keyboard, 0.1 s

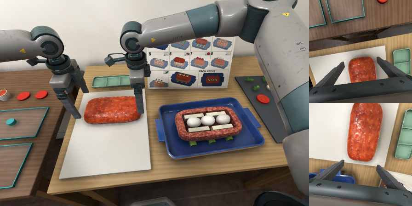R -59 460 419, 1 100 0, -8 0 100, 128. L -303 464 397, 0 100 -1, -8 1 100, 128. Base. Head -9 49. Camera 544, 0 76 65, 100 0 0

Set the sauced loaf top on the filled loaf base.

-
